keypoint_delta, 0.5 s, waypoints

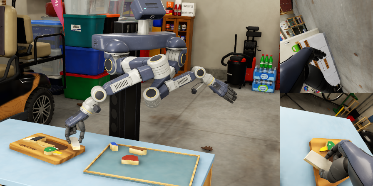R -273 628 1529, 1 100 1, -95 1 -32, 18, tips 15 23 125, 15 68 125, 7 45 63, -10 42 56, -22 42 51. L 516 540 2062, 54 50 67, -63 -29 72, 96, tips 15 12 123, 21 -106 124, 4 -106 125, -13 -107 122, -28 -104 102. Base. Camera 706, 1 25 97, 100 -3 0

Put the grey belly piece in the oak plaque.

R412502572477499505518499495t501514497i502486497m500500500r500500500l501499501 L500500500 B500500500
